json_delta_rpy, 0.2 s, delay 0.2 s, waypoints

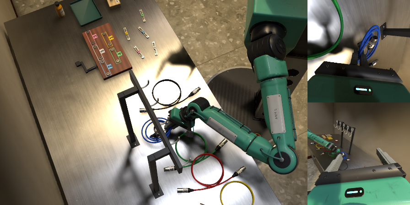R 465 -34 477, 25 96 -12, 89 -18 43, 110. L 409 483 23, 57 18 -80, 82 -5 57, 7. Camera 297 1076 1505, 12 -43 -90, -98 -18 -4

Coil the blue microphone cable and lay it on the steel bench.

{"right": {"position": {"x": 0.3, "y": 0.2, "z": -0.3}, "rotation": {"roll": 0.1, "pitch": -0.1, "yaw": 0.0}}, "left": {"position": {"x": -1.8, "y": -1.1, "z": 2.2}, "rotation": {"roll": 0.0, "pitch": 0.3, "yaw": -0.2}, "grip": 0.13}}
